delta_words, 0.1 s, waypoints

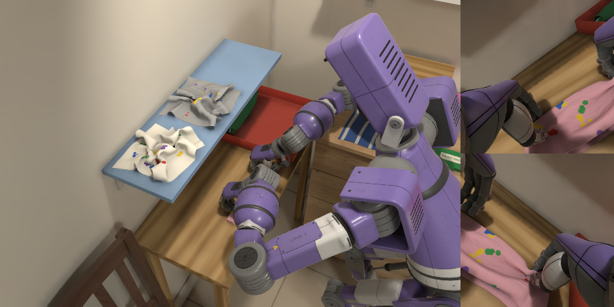R 58 1152 970, -2 100 1, -91 -2 41, 0, tips 16 42 123, 20 55 125, 4 54 124, -12 50 122. L -22 1133 816, 4 100 -2, 89 -4 -45, 24, tips 15 -28 124, 21 -66 125, 4 -66 125, -13 -67 122. Base. Camera 1168, -3 73 68, 100 4 0

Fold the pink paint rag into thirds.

R left 1 down 1 away 1 tipaway 0 open 1t502514494i500488495m500497499r500499500 L left 1 away 1 tipaway 0 open 11t500506500i500494500m500494500r500494500 B499500500
